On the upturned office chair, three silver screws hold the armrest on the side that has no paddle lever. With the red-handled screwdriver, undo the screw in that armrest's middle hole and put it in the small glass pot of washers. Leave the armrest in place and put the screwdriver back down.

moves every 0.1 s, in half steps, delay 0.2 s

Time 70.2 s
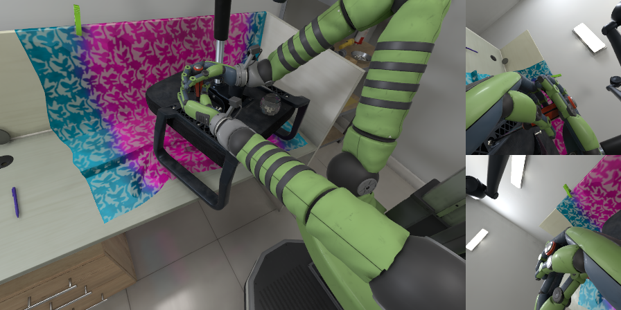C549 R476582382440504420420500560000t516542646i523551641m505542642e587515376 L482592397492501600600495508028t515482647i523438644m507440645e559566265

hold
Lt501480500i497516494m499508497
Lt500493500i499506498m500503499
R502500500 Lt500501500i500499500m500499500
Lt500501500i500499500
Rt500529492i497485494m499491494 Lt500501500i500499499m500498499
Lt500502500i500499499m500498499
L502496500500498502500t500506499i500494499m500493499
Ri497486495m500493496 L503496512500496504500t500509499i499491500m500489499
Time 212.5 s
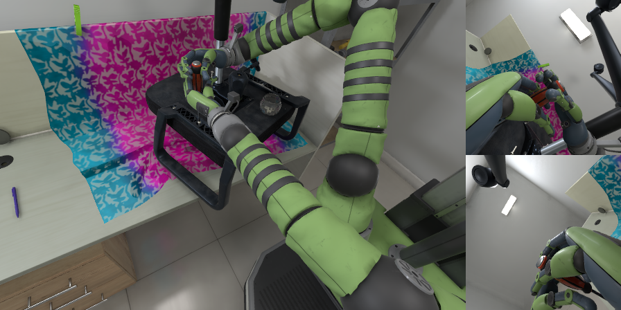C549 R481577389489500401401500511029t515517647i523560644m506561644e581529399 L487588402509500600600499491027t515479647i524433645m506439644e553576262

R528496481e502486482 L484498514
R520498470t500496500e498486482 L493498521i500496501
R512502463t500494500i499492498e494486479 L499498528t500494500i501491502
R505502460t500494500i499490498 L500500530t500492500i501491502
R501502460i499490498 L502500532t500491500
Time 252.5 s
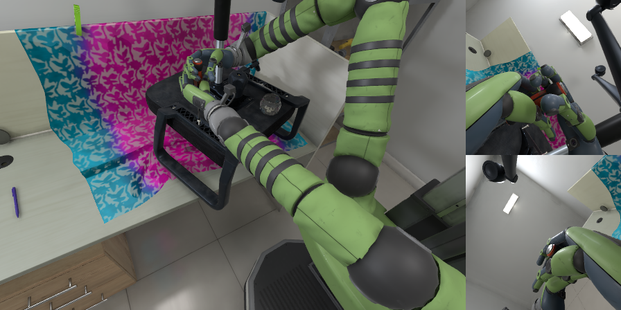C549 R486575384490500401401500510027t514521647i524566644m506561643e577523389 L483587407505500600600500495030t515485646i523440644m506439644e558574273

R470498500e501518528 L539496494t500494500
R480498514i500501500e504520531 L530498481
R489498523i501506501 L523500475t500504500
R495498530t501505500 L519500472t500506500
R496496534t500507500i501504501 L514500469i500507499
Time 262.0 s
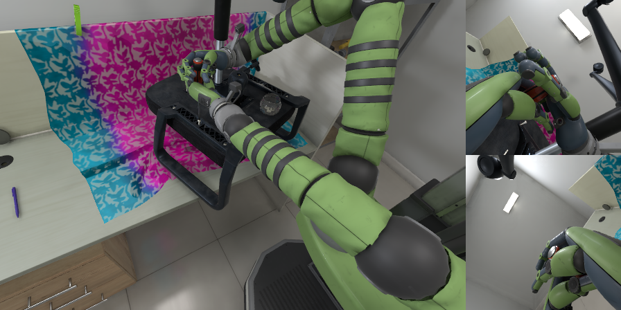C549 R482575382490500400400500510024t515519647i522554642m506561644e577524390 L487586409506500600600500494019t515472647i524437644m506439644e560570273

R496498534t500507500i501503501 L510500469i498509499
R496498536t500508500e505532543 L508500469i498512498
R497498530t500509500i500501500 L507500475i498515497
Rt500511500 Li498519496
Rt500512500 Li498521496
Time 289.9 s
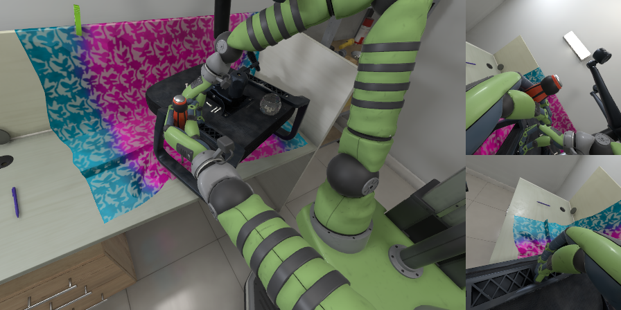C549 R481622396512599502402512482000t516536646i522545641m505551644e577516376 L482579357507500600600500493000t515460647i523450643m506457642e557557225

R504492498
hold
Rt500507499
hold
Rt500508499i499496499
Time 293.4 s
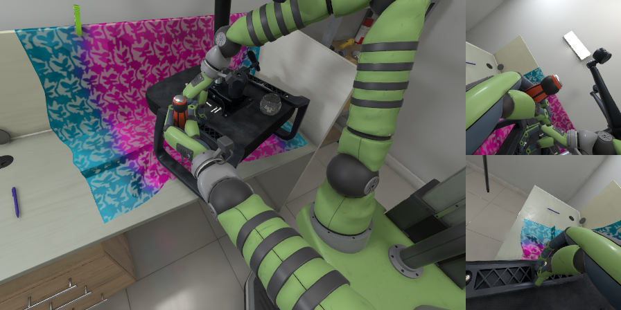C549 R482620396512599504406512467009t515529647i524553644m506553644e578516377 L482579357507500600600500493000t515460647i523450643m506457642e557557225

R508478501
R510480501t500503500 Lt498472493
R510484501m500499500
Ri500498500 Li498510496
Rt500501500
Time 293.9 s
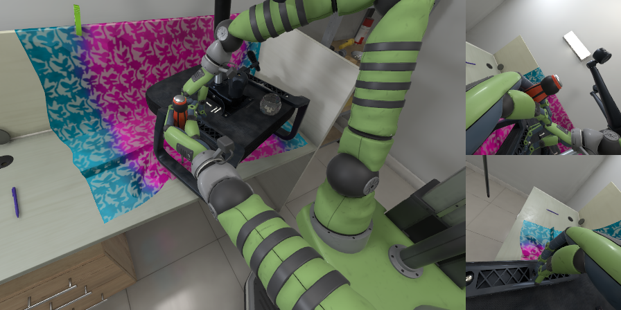C549 R483616396511599504406512468003t515533647i523550643m506551644e580516378 L482579357507500600600500493000t516460647i523450643m506457643e557557225

hold
Rt500499499i500502500
hold
hold
Rt500499500
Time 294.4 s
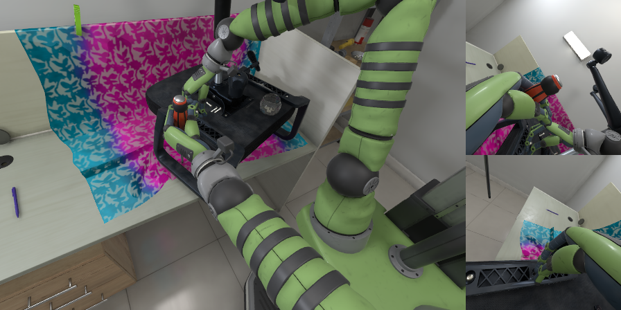C549 R483616396511599504406512468003t515533646i523550643m506551644e581516378 L482579357507500600600500493000t516459647i523450642m506457643e557557225

Rm501500500
R504498498i500500501
R524496503498502504500
R549494508497504510500
R581488516496508514500
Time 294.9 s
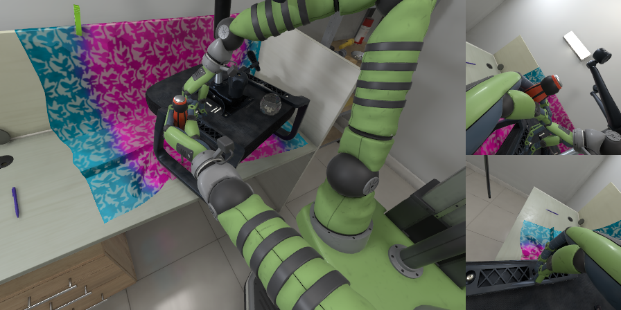C549 R483616396511599504406512468004t515532646i523551644m507551644e582516378 L482579357507500600600500493000t516459647i523450642m506457643e557557225

R604484522496512514500
R614480527497514510500i500499499
R617480532498516502500m499499500
R616480538500516496500
R616482542501518492500
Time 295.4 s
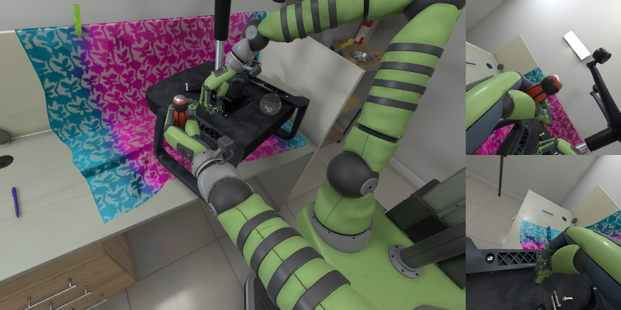C549 R498614400504600501404505473004t515532646i523551644m507551644e599519381 L482579357507500600600500493000t516459647i523450642m506457643e557557225

R616480544501518492500i499500500
R613476546501518492500
R609468547501516492500
R605460551501516490500m501501500
R600458556501516490500
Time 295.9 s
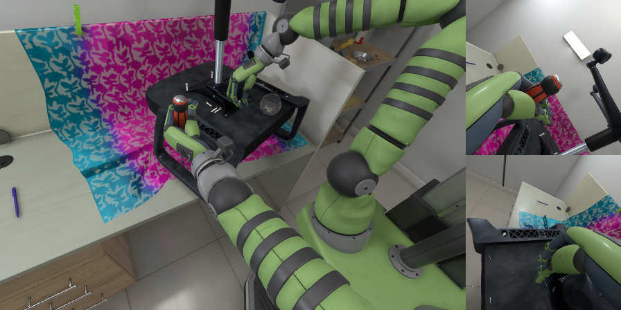C549 R520610408508600501402508485003t515532646i523551644m506550644e617520375 L482579357507500600600500493000t516459647i523450642m506457643e557558225

R597464562501518490500
R592478561501518490500
R584496558501516490500
R571510551501512492500i500499499
R558518541501510494500
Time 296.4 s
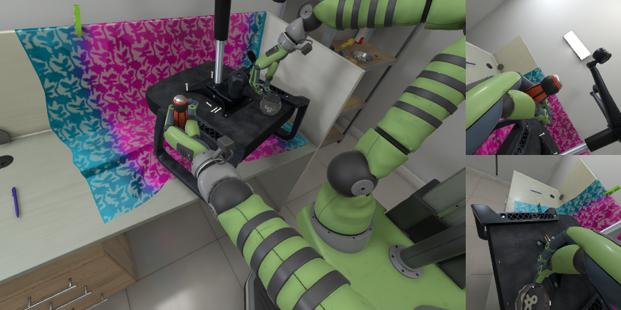C549 R540604421515599500401515497004t515532646i523551644m506551644e627521367 L482579357507500600600500493000t516459647i523450642m506457643e557558225

R539516529
Ri500499500
hold
hold
Rm499500500
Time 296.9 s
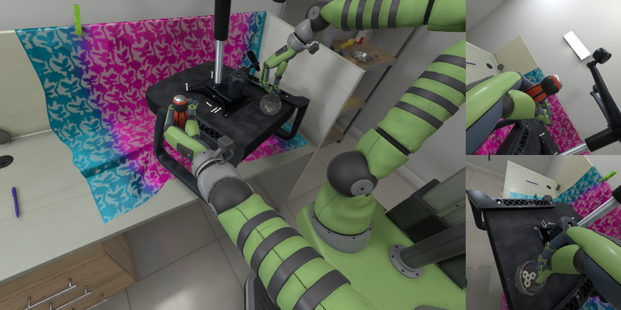C549 R547607427517599500401517501003t515532646i523550643m506551644e628522367 L482579357507500600600500493000t516459647i523450642m506457643e557558225

hold
hold
hold
Rt500499500i500501500
R504502498501500494500t500497500i501503500m501503500
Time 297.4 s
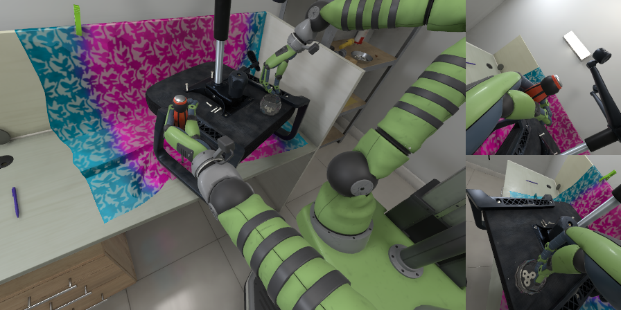C549 R547607427517598500402517501003t515532646i523550643m505551644e628522367 L482579357507500600600500493000t516459647i523450642m506457643e557558225

R508506499499500490500i501504501
R508510499500500486500t500495501i500506501m501506501
R510510499500500486500t500497500m500504500
R510510499500500486500t500495500i499506500m500506500
R510510499499500488500
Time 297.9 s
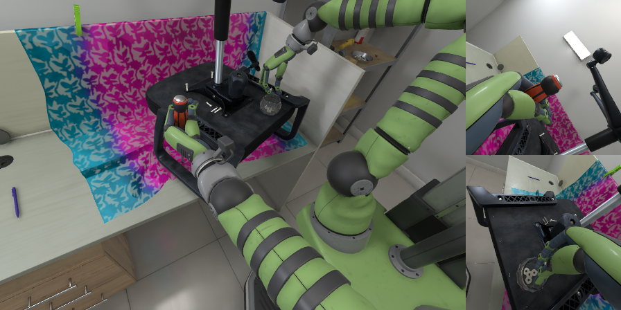C549 R548608427522598500402522501013t515528647i524556644m506556644e626520367 L482579357507500600600500493000t516459647i523450642m506457643e557558225

R510510499t500494500i499506499m500506500
R512510499501500494500t500496500
R514508498t500494500i500505499m500506500
R514508498i500504500
R514506498t500495500i500505500m500505500
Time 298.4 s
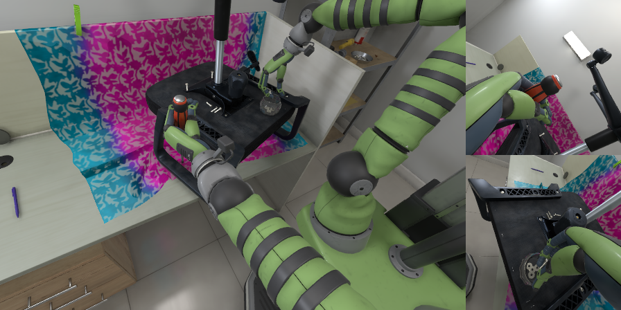C549 R550610427529596500404529501028t515522647i523565643m506564644e622519367 L482579357507500600600500493000t516459647i523450642m506457643e557558225

R514506498t500495500i500504500m500505500
R514506500t500495500i500504500m500505500
R516506498500500502500t500495500i499504500m500505499
R516506500t500496500i499504500m500504499
R516508498500500504500t500495500i499504500m501505500
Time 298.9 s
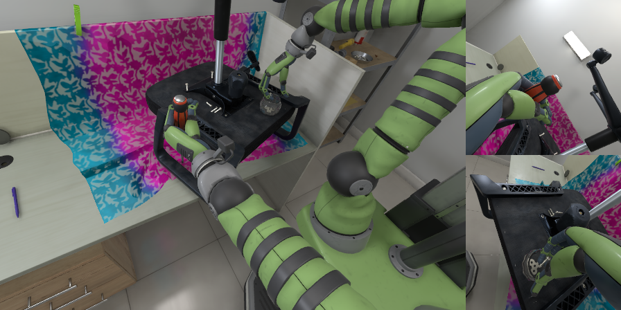C549 R552612427529596500404529501042t515514647i523571644m506572644e623519366 L482579357507500600600500493000t516459647i523450642m506457643e557558225

R518510498499500506500m501504500
R518514498501500508500t500495499i500504499m501505500
R520518498501500510500
R522520499500500514500t500495499i500504500m500506500
R522520499500500516500m500504501
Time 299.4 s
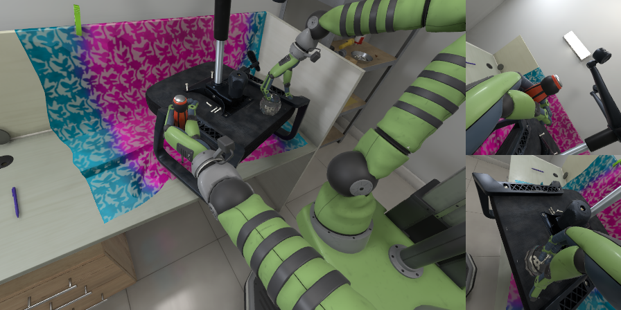C549 R555614427525597500403525501057t515507646i523579643m506578643e627521366 L482579357507500600600500493000t516459647i523450642m506457643e557558225

R522522499500500518500t500495500i500504501m500505501
R520520498500500516500
R516520498500500516500t501496499i499503500m500504500
R514518498500500516500
R515518496500500516500t500497499i499502500m500503500
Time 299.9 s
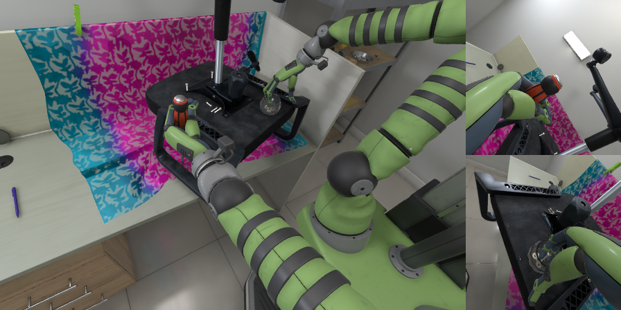C549 R558618427515599500401515501068t514501646i523584644m506584644e635525366 L482579357507500600600500493000t516459647i523450642m506457643e557558225

R514516498502500516500
R514514498500500514500m501501500
R510510499501500510500i500499500m501499500
R506504499
Ri500498500m501498500
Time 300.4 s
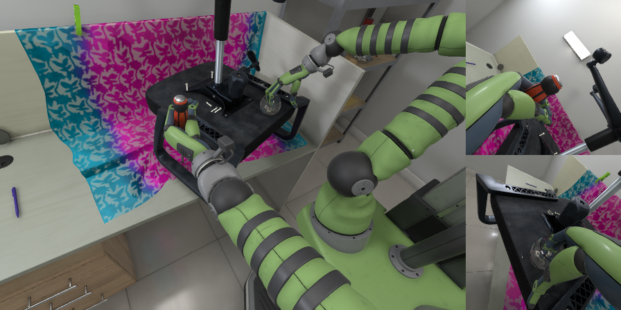C549 R560622427505600500400505501073t515498645i523586644m506586644e645532366 L482579357507500600600500493000t516459647i523450642m506457643e557558225

hold
Ri499498500m500498500
hold
hold
Ri500499500
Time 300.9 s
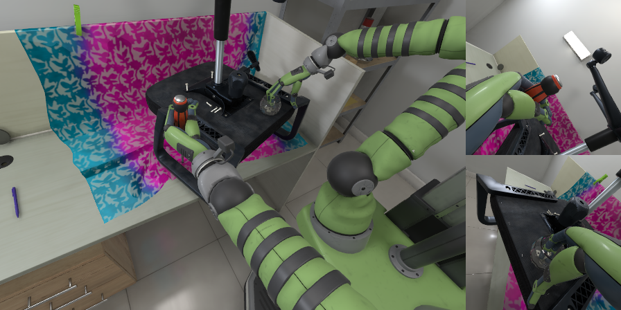C549 R560622427504600500400504501071t515498645i523584644m506584644e646533366 L482579357507500600600500493000t516459647i523450642m506457643e557558225

R502498498500504500500
R503500494500508498500
R505502493500514496500
R505504489501518494500
R505504489500518496500
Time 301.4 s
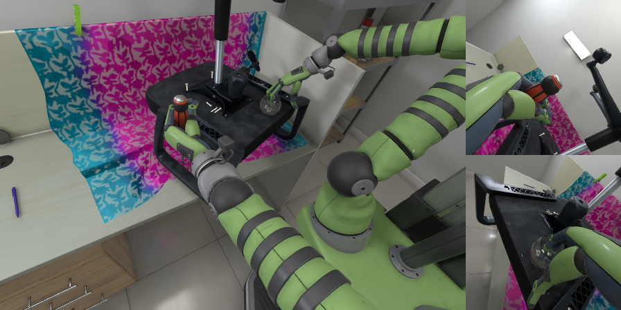C549 R560623426505600500400505504070t515498645i523583644m506584644e645531365 L482579357507500600600500493000t516459647i523450642m506457643e557558225

R505504489498516496500
R505504493500514500500t500498500i499501500m501501500
R503504494m501502500
R502504496t500497499i499503499m501504500
R500504498500502502500i500504499
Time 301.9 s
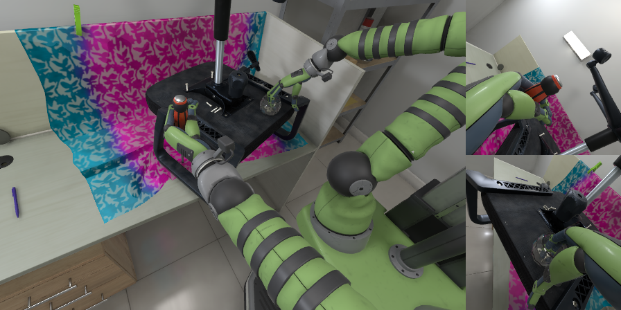C549 R561624425507600499401507514073t515497645i523584644m506584644e642528361 L482579357507500600600500493000t516459647i523450642m506457643e557558225

R500506498500500502500t500497499i500505500m500505500
R500506498500500504500i500504500
R500506498502500504500t500496499i499505500m500505500
R500504500502500504500
R500504500t500497499i500502500m500503500
